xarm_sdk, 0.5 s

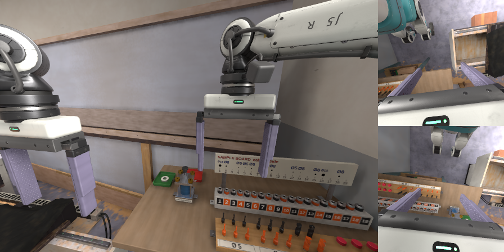R 439 -32 382, 0 0 -100, 0 100 0, 128. L 318 304 345, 0 0 -100, 0 100 0, 128. Base. Head 10 14. Camera 162 16 545, 96 17 -24, 18 -98 0
right.set_servo_cartesian([439.5, -32.4, 381.6, 179.9, 0.1, 179.9])
right.set_gripper_position(850)
left.set_servo_cartesian([317.8, 304.5, 344.9, 180.0, 0.1, -179.9])
left.set_gripper_position(850)
base.move(0.0, 0.0, 0.0)
head.move(10.4, 13.7)

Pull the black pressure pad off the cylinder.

right.set_servo_cartesian([439.1, -30.4, 381.6, 180.0, 0.0, 180.0])
left.set_servo_cartesian([317.1, 306.1, 344.3, 180.0, 0.0, -179.9])
base.move(88.1, 11.9, 15.7)
